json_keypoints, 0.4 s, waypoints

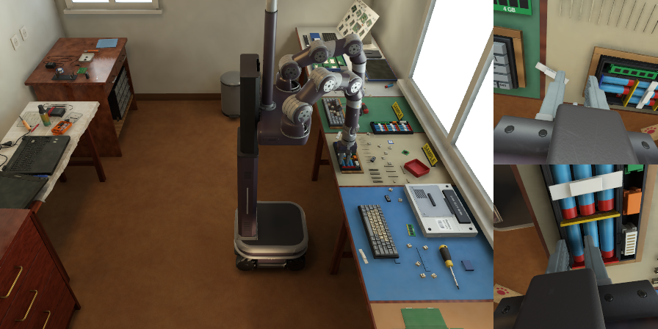R 362 -37 37, 0 0 -100, 100 2 0, 24. L 431 194 96, -1 0 -100, -1 -100 0, 30. Base. Camera -165 -1649 1435, 1 75 -66, 100 0 0
{"right": {"points": [361.7, -37.2, 157.1, 340.3, -37.6, 37.0, 384.3, -36.7, 37.2]}, "left": {"points": [432.3, 194.1, 216.3, 431.2, 169.5, 96.2, 431.6, 219.3, 96.4]}, "base": [0.0, 0.0, 0.000]}

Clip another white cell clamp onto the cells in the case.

{"right": {"points": [362.0, -46.1, 184.4, 340.5, -45.6, 64.3, 384.5, -46.7, 64.5]}, "left": {"points": [432.3, 194.0, 216.3, 431.2, 169.5, 96.2, 431.5, 219.2, 96.4]}, "base": [-0.1, 0.0, 0.000]}
